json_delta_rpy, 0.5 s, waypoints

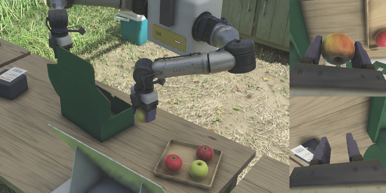R 541 -183 987, -1 0 -100, -3 100 0, 36. L 519 304 937, 0 2 -100, 5 100 2, 63. Base. Camera 1420 1267 1846, -58 -62 -54, -74 68 1

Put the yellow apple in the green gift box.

{"right": {"position": {"x": 0.0, "y": -0.1, "z": 0.2}}, "left": {"position": {"x": 52.7, "y": -185.5, "z": -5.7}, "rotation": {"roll": 0.0, "pitch": -0.4, "yaw": 4.4}, "grip": 0.63}}
